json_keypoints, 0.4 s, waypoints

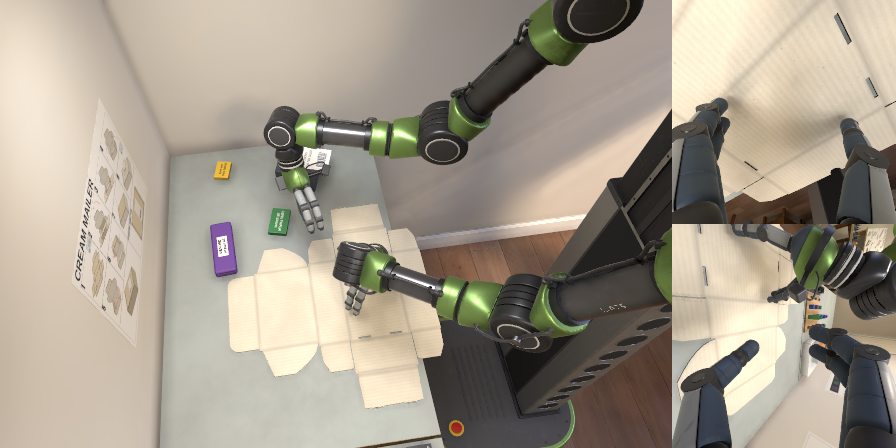R 532 -221 169, -22 82 -52, -13 51 85, 55, tips 0 -37 145, 12 35 146, -12 35 146. L 412 -113 37, 0 0 -100, -70 -72 0, 126, tips 0 74 146, 12 -69 148, -12 -69 148. Base. Camera 549 434 1180, -6 -54 -84, -99 13 -1
{"right": {"points": [558.5, -319.9, 232.2, 537.3, -240.2, 137.4, 527.2, -202.3, 201.0], "thumb": [0.0, -36.6, 145.4], "index": [11.5, 35.2, 146.2], "middle": [-11.5, 35.2, 146.2]}, "left": {"points": [412.1, -112.7, 157.2, 361.3, -165.0, 37.2, 462.8, -60.4, 37.2], "thumb": [0.0, 73.8, 146.2], "index": [11.5, -68.8, 148.2], "middle": [-11.5, -69.4, 148.4]}, "base": [0.0, 0.0, 0.000]}

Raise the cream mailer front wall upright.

{"right": {"points": [558.0, -319.5, 232.5, 536.9, -240.0, 137.4, 526.7, -201.7, 201.3], "thumb": [0.0, -36.9, 145.4], "index": [11.5, 35.6, 146.2], "middle": [-11.5, 35.6, 146.2]}, "left": {"points": [412.2, -111.7, 163.9, 361.2, -164.2, 44.0, 463.0, -59.3, 43.8], "thumb": [0.0, 75.1, 145.2], "index": [11.5, -73.2, 146.8], "middle": [-11.5, -73.0, 146.8]}, "base": [-0.1, 0.0, 0.000]}
